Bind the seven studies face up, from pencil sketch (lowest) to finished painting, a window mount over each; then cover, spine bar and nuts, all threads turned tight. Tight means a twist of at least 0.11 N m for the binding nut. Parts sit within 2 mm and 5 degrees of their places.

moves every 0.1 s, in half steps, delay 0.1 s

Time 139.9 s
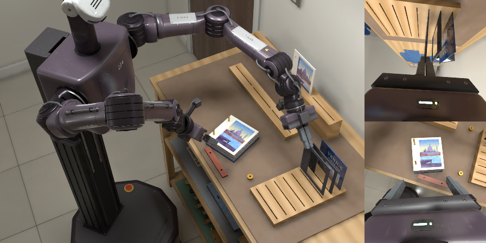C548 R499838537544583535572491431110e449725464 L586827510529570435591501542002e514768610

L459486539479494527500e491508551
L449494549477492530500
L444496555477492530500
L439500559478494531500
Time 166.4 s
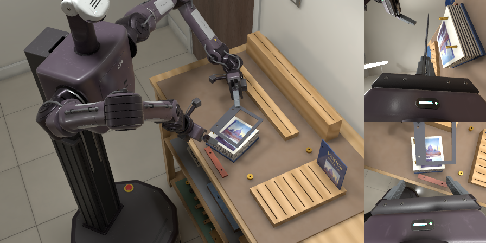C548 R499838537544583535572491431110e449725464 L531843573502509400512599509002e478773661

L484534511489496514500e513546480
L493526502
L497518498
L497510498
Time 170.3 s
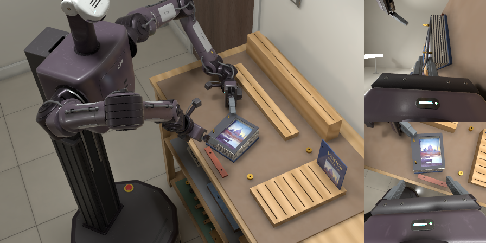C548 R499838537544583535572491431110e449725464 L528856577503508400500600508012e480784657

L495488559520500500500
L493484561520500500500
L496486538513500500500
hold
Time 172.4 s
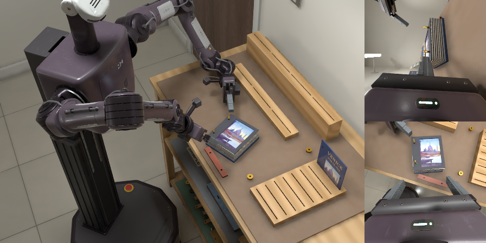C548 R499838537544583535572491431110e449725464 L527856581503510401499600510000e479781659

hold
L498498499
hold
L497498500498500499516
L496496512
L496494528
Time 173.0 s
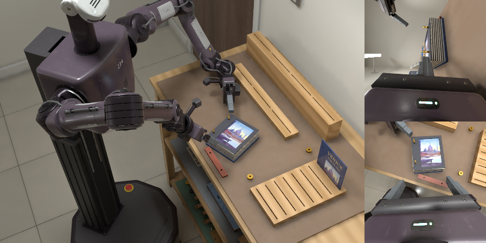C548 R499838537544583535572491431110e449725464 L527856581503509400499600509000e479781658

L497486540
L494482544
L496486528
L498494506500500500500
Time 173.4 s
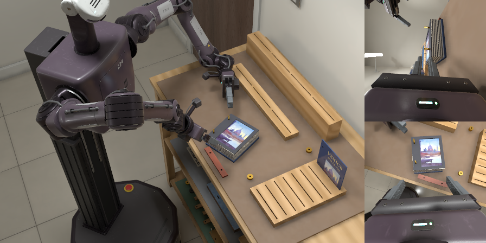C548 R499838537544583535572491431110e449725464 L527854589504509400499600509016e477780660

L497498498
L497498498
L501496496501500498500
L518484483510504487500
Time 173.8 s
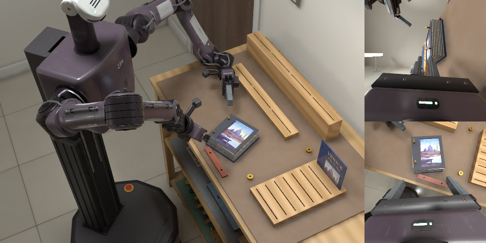C548 R499838537544583535572491431110e449725464 L527853590504509400499600509016e477780660

L535470469517508475500
L548464454519508469500
L555466442522508469500
L561468438522510469500
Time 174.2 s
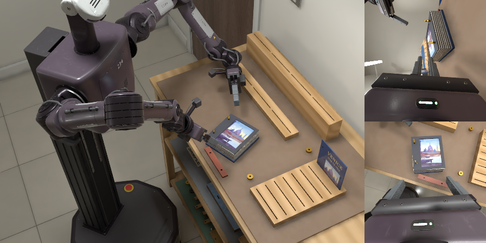C548 R499838537544583535572491431110e449725464 L534849584502518402515597518016e477773661

L562470439522510469500
L563472438523508470500e533500477
L562472437523508470500e545500469
L562472437522508469500
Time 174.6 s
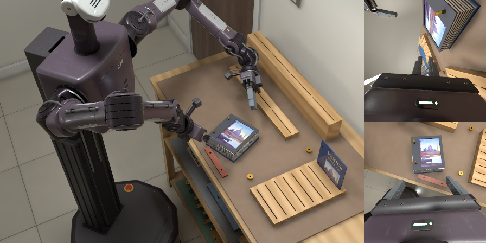C548 R499838537544583535572491431110e449725464 L548842570501534406539587532016e482772658

L562474437522508469500
L562474437522508469500
L562472437522508469500
L561472438522508469500
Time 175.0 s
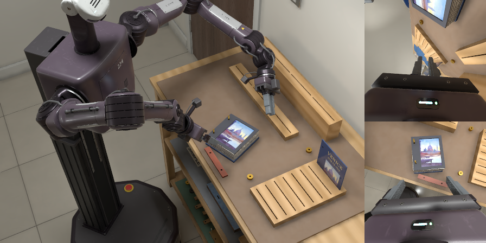C548 R499838537544583535572491431110e449725464 L563837556505548412560569541016e492772650

L562474437522508469500
L562476437520508470500
L562474437520508470500e549476421
L563474438522508469500
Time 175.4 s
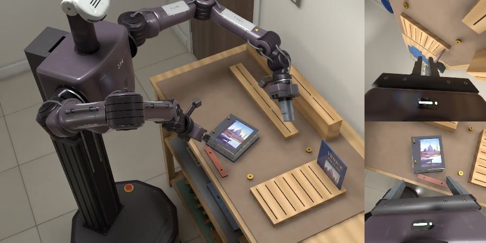C548 R499838537544583535572491431110e449725464 L577831542512559420576546545016e503770636

L563476438522508469500
L561480441522508469500
L560480445519508469500
L549488460518506473500
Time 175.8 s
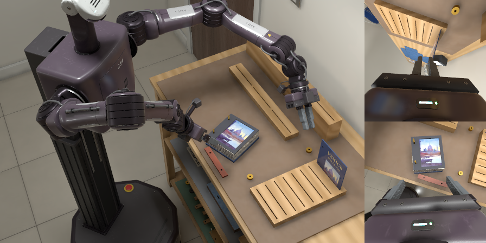C548 R499838537544583535572491431110e449725464 L592827529521568430587519545016e512764618

L535496474514506478500
L519498489508504486500
hold
hold
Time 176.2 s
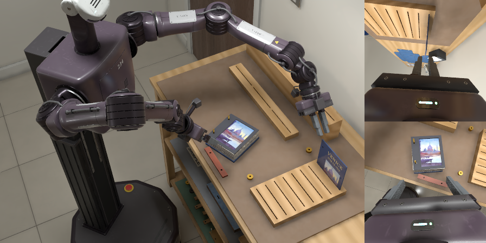C548 R499838537544583535572491431110e449725465 L601825522529571436591500542016e514762606

L494498501
hold
hold
L494498498
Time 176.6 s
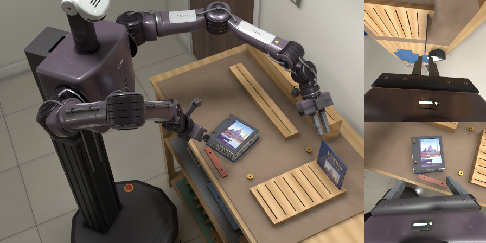C548 R499838537544583535572491431110e449725465 L601825523530571436591500542016e514762606

hold
L493498499
hold
L496498499
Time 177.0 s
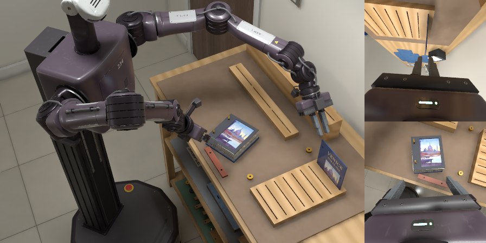C548 R499838537544583535572491431110e449725465 L601825522530571436591500542016e514762606

hold
L499512492
L506538479
L508550473
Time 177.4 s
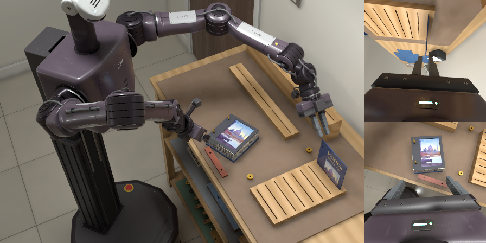C548 R499838537544583535572491431110e449725465 L601828521530571436591500542016e514763605

L506544479
L500526490
L496510499
hold
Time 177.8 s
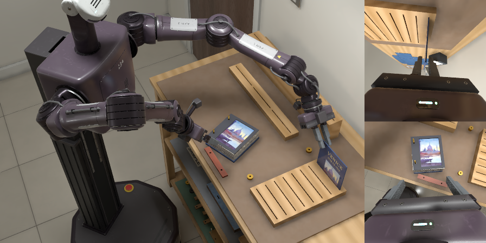C548 R499838537544583535572491431110e449725465 L603836517529571436591500542016e515768597

hold
hold
hold
L496498499500500500484
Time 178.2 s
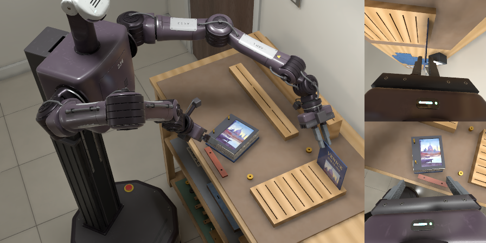C548 R499838537544583535572491431110e449725465 L603836518530571436591500542016e515768597

hold
hold
hold
hold
hold
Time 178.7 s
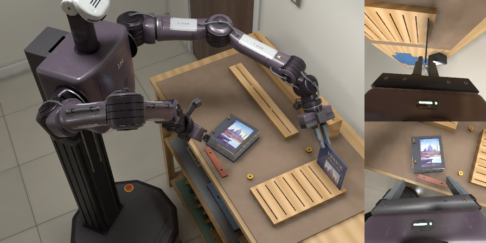C548 R499838537544583535572491431110e449725465 L603836518529571436591500542006e515769597

L496494499
L496480499
L496462499
L494446501
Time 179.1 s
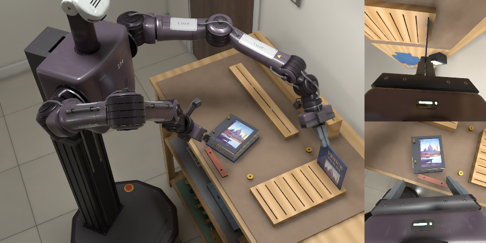C548 R499838537544583535572491431110e449725465 L603835517529571436591500542002e515768597

L490444503499498502500
L473460515490496513500e501482531
L454482527482494524500
L440496542480494530500
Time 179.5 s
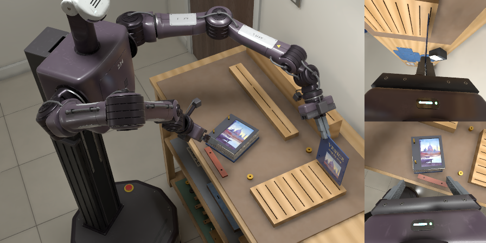C548 R499838537544583535572491431110e449725465 L601825518528570434590505543002e515762603

L431500550477494530500
L425504551475494532500
L425504551477494530500
L425506551478494531500
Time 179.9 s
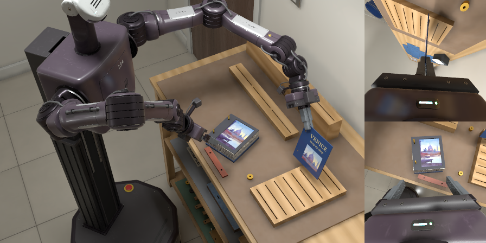C548 R499838537544583535572491431110e449725464 L587825529516563424583533545002e510767622

L425508551478494531500e462522569
L426510549477494530500e457520565
L428512550477492530500e454516563
L430514552477492530500e453512557
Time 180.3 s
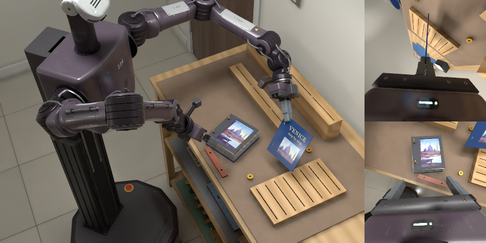C548 R499838537544583535572491431110e449725464 L571827540507552415570558541002e501771640

L430514552477494530500
L431516550477494530500
L431518550477494530500
L430520552477492530500
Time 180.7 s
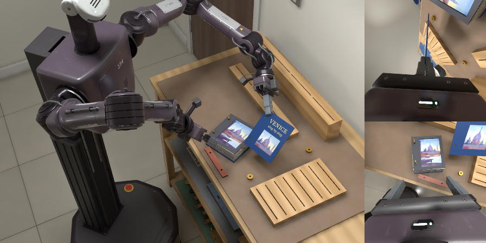C548 R499838537544583535572491431110e449725464 L557831552502537407552579533002e489773652

L432522551477492530500
L432526551477494530500
L432530551478494531500
L435536551478492531500
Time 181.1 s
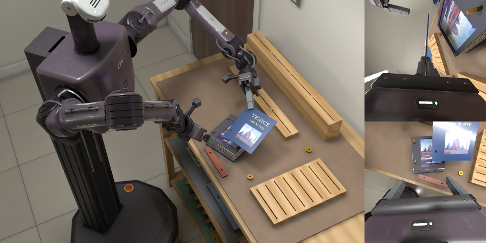C548 R499838537544583535572491431110e449725464 L542836564501521402530593520002e480772660

L442542546478492528500
L457544532480494522500
L472540519484496518500
L485532509491498511500
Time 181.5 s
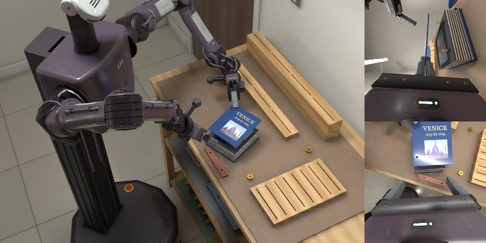C548 R499838537544583535572491431110e449725464 L530845574503506400508599506002e478777660

L494522501498498503500
L498512499
L497504498
L498500499
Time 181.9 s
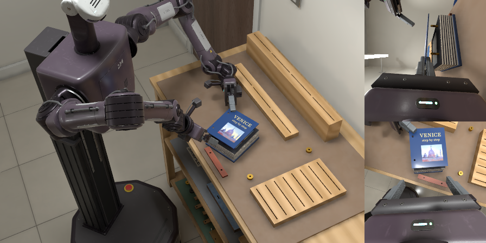C548 R499838537544583535572491431110e449725464 L528851575504502400503600502002e479783658

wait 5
L498498499
hold
L498496499
hold
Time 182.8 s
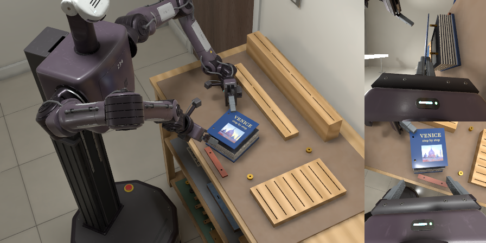C548 R499838537544583535572491431110e449725464 L529851575504502400503600503002e479783658

hold
L498500499
L497502498502500501500
L497506498
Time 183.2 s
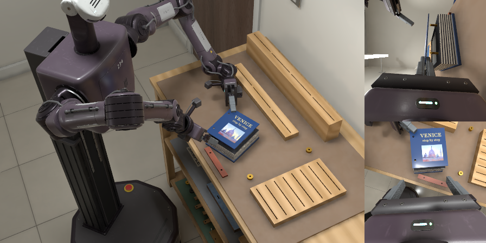C548 R499838537544583535572491431110e449725464 L529852575504503400503600503002e479783658

L498508499
L498510499
L497510498e507512491
L497506498505500504500e509498495
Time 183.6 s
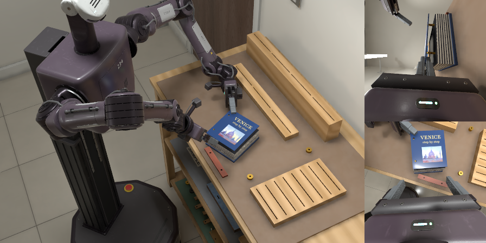C548 R499838537544583535572491431110e449725464 L529854575504503400503600503002e479785657

L497502498509500505500
L497500498508500503500
hold
hold
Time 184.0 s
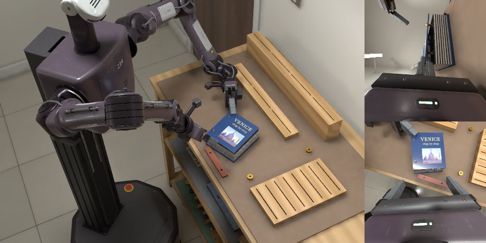C548 R499838537544583535572491431110e449725464 L529855575504508400500600508002e480782657

L498498499500500500510
L498498499500500500507
hold
hold
hold
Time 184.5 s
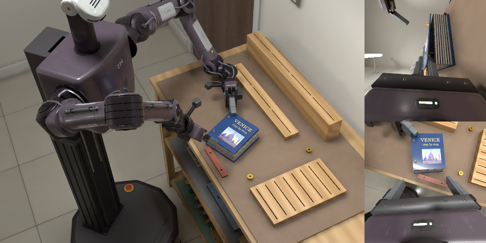C548 R499838537544583535572491431110e449725464 L529855575504508400499600508012e480782657

L496498499
hold
L498498503
L497498510501500498500
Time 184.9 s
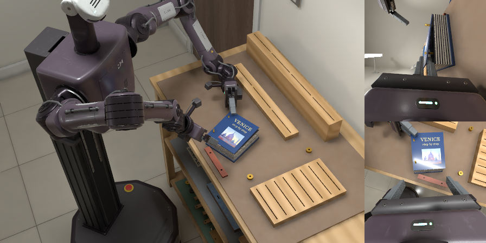C548 R499838537544583535572491431110e449725464 L529855575504508400499600508009e480782657

L496498528508500499500
L494496546514500501500
L495492559520500500500
L495488559520500500500
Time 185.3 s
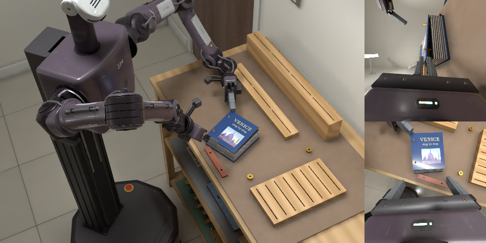C548 R499838537544583535572491431110e449725464 L528855582504516401499599516008e478778660

L495490536513500500500
L497494510
L498498499
hold
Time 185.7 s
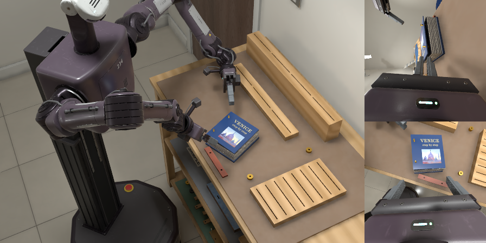C548 R499838537544583535572491431110e449725464 L528853589504523403500597523008e475770663

hold
hold
L492492494484500501491
L486488489472500501500
L488498480479500501500
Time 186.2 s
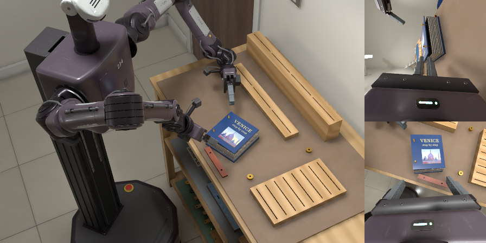C548 R499838537544583535572491431110e449725464 L528853589504519402499598519008e476772662

L495508471
L496508472498500499500
L498502480
L497500488
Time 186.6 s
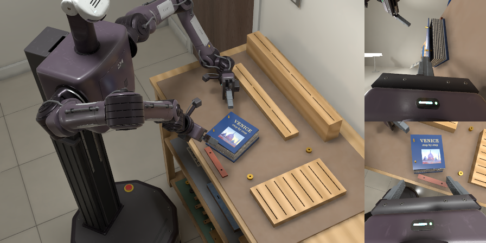C548 R499838537544583535572491431110e449725464 L527854584504509401499600509000e478779660

L498500493
L496502495
L498502496
L498502493
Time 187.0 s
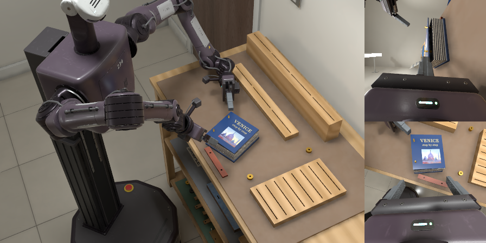C548 R499838537544583535572491431110e449725464 L527854582504509401499600509000e478780659

L498502493
hold
hold
L497498500
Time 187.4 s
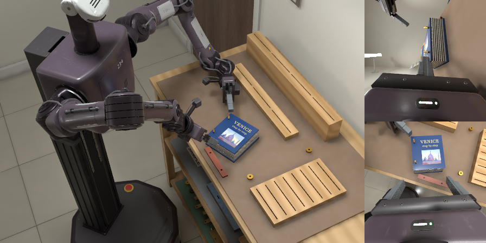C548 R499838537544583535572491431110e449725464 L527855581504509401499600509000e479780659

hold
L498498503500500500516
L497496513
L496494525
L495486539
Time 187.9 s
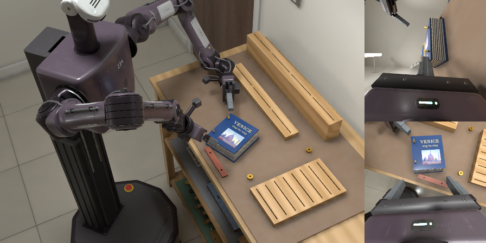C548 R499838537544583535572491431110e449725464 L527855583504509401499600509000e478780659

L496482545
L496486528
L497494508
hold
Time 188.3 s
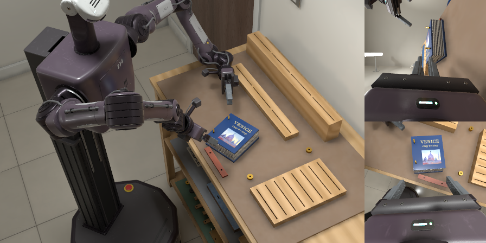C548 R499838537544583535572491431110e449725464 L526852591504510401499600509016e477779660

hold
hold
hold
R496488499e502492501 L496488499e505496496
R496474499e502476501 L497472498e505480496
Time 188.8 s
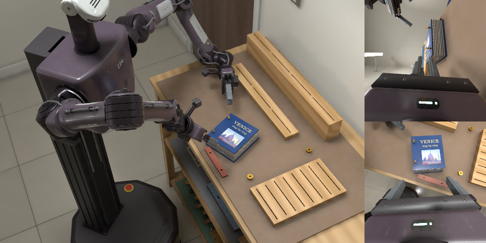C548 R499838537544583535572491431110e449725464 L526853591504509401499600509016e477779660

R498458499e500464500 L498458499e501464498
R498450499e498456499 L496450499e499456502
R496450499e498456499 L496448499e500456500
R496454499e500458500 L498454499e501462498
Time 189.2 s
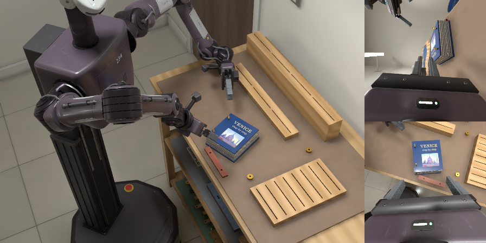C548 R499830537544583535572491431110e448717464 L526844591504509401499600509016e477770661

R498460499e503462502 L498460499e501466498
R498464499e505464504 L497464498e502470497
R497476500e509472505 L497474498e505480494
hold
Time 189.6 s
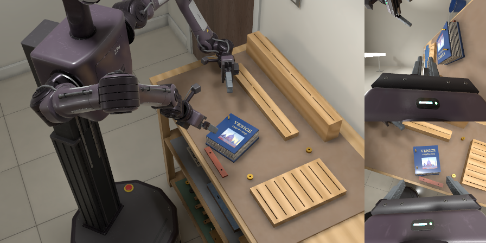C548 R499821537544583535572491431110e448708464 L526835591504509401499600509016e477761661

R497498498
R497498498
hold
hold
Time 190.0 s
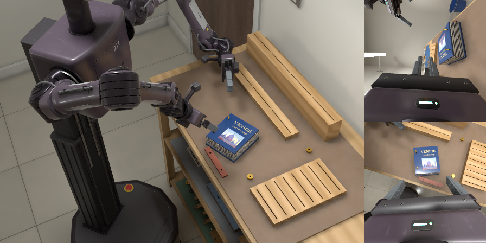C548 R499820537544583535572491431110e449707464 L526834591504509401499600509016e477760660

R495500471504500498460e487524452 L496500482511500489524
R493502441509498495460e465548402 L491506465523502477500
R489506416512498494460e440566375 L484510449531506476500
R488508402513498493500e416580374 L480514444537506478500
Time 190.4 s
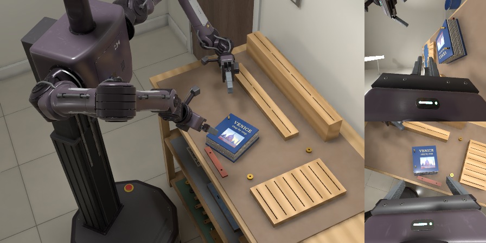C548 R498820531545581538572492431110e445711453 L526835587505517402507598517023e476754662

R488508402513500493500e396584386 L479516446538508477500
R488506405512500491460e386584409 L480516451538512477500
R491506407512498491460e381576428 L481516452540512478500
R492506405512498491460e382574449 L482516451539514479500
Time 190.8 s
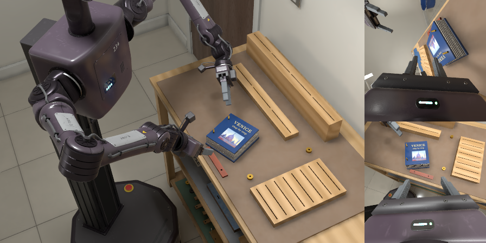C548 R496822510549574546572494431074e422729428 L522839575504542410525587542040e474748664

R490508401513498493460e387564466 L484516449538516481500
R490508399513500493460e405546482 L484514449539516482500
R490506401513500490460e423530491 L484512449539516482500
R489506403513498490463e438526498 L482514451538518484500
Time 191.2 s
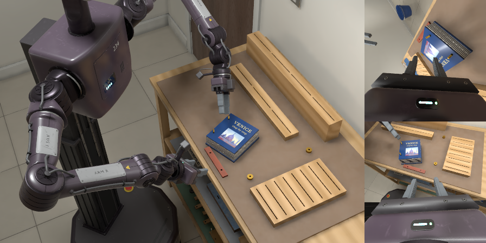C548 R495824488553566553573497432037e398743420 L519842564503566425543567561040e477749662

R491506404513498493500e456518501 L481514452537520485500
R491506407513500493500e470508502 L484512452538520487500
R491506417511500493500e484504501 L484512452537522488500
R492504433509498495500 L483512454537522491500
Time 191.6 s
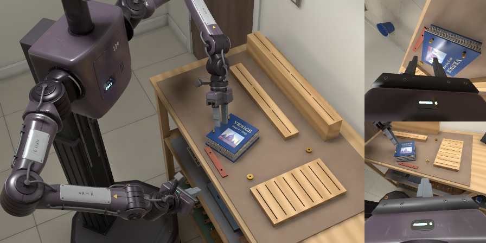C548 R493825467556557560573499432000e386746420 L515845553502584447559542569040e487757654

R497500462 L484510455537522491500
L484510455537524491500
R498498503 L482510455536526495500
L482512455537526498500e557506362
